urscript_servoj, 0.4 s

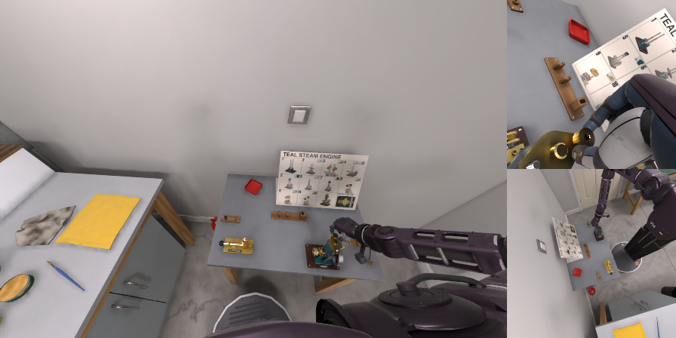R joints 15 89 -75 111 157 13 -84, 305 -356 195, 1 0 -100, 95 31 0, 6, tips 12 26 104, 13 52 105, 6 37 54, -8 34 48, -18 34 43. Torso joints 871. Base. Camera 127 -17 830, 65 -11 -75, -17 -99 0
servoj([0.2685, 1.5471, -1.3018, 1.9431, 2.7459, 0.2233, -1.4661])
rq_move(237)
set_thumb([0.012, 0.026, 0.104])
set_index([0.013, 0.052, 0.105])
set_middle([0.006, 0.037, 0.054])
set_ring([-0.008, 0.034, 0.048])
set_little([-0.018, 0.034, 0.043])
set_torso([0.871])
set_base([0.000, 0.000, 0.0000])

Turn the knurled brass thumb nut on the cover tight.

servoj([0.3515, 1.5183, -1.2914, 1.7792, 2.4924, -0.2315, -1.5840])
rq_move(223)
set_thumb([0.012, 0.023, 0.104])
set_index([0.013, 0.054, 0.105])
set_middle([0.006, 0.037, 0.055])
set_ring([-0.009, 0.034, 0.049])
set_little([-0.018, 0.033, 0.045])
set_base([0.000, 0.000, -0.0001])
